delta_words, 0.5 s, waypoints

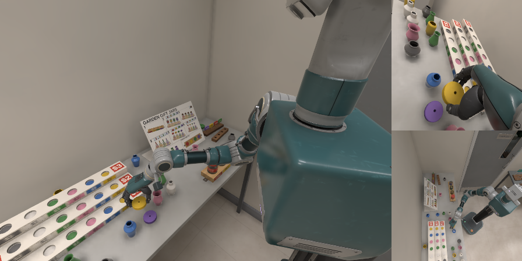R -210 650 493, -1 100 -1, -99 -1 -17, 48, tips 15 15 124, 24 79 125, 5 78 125, -10 42 56, -22 42 51. Base. Camera 780, 2 53 85, 100 -3 0

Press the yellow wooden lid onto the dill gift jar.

R right 151 up 10 away 139 ccw 1 close 15t505546484i497476494m500477493r500500500l500500500 B500500500
